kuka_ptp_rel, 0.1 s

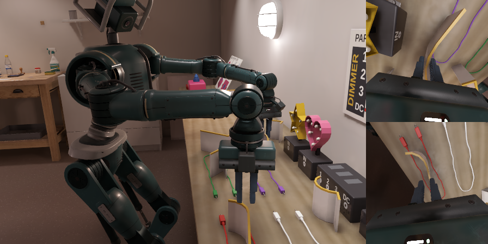R joints 85 59 -82 59 -94 92 -92, 528 -500 144, 0 0 -100, 100 4 0, 16. L joints 85 12 -93 56 88 -84 -23, 584 79 86, 0 0 -100, -93 -38 0, 16. Torso joints 359. Base. Camera 542 -1107 494, -22 93 -28, 97 22 -5

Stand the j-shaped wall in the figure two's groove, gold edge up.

R: PTP_REL {A1 -0.92, A2 -0.39, A3 -0.12, A4 -0.88, A5 0.03, A6 -1.08, A7 -0.49}
L: PTP_REL {A1 -0.63, A2 -0.04, A3 -0.09, A4 -0.11, A5 -0.37, A6 0.53, A7 -0.01}
